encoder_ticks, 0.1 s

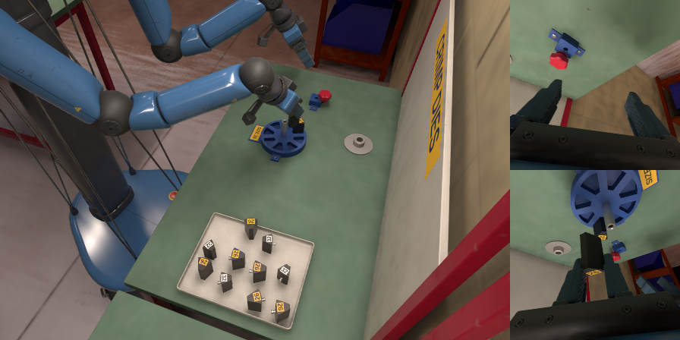R joints -37 29 78 21 -76 -34, 536 231 157, 19 58 -79, -95 30 0, 29. L joints 37 3 115 0 -86 0, 458 500 145, 42 32 -85, -60 80 0, 94. Torso joints 622. Camera 788 -462 800, -30 56 -78, 88 47 0
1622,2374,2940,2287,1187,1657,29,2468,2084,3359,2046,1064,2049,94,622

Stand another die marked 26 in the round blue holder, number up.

1573,2390,2898,2279,1224,1678,0,2468,2084,3360,2046,1064,2049,94,622
